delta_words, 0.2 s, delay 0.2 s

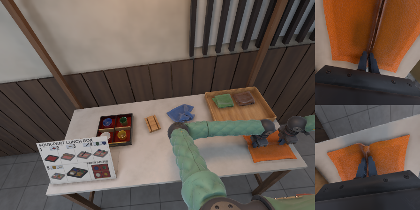R 696 1063 557, 0 100 0, 5 0 -100, 7. L 527 1063 549, 0 100 0, 6 0 -100, 7. Base. Camera 1878, -8 74 67, 99 10 0

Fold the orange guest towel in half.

R right 1 up 6 tipaway 0 L left 1 up 5 tipaway 0 close 1 B500500500
